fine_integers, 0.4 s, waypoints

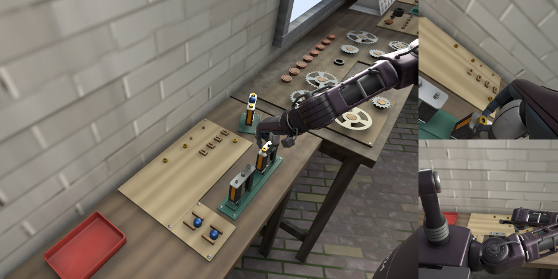R 436 -243 975, 0 0 -100, 99 -15 0, 7, tips 16 26 105, 13 53 106, 5 38 59, -8 35 52, -18 34 47. Base. Camera 223 276 1536, 44 -56 -70, -79 -62 1
43557,-24274,97454,23840,20451,5,707,1578,2582,10462,1314,5318,10642,544,3781,5903,-848,3465,5218,-1816,3360,4700,0,0,0

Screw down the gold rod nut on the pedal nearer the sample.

43566,-24282,97474,23839,20449,19,35,266,3126,10427,2491,4820,10610,545,3773,5766,-855,3466,5186,-1785,3375,4561,2,-41,-1
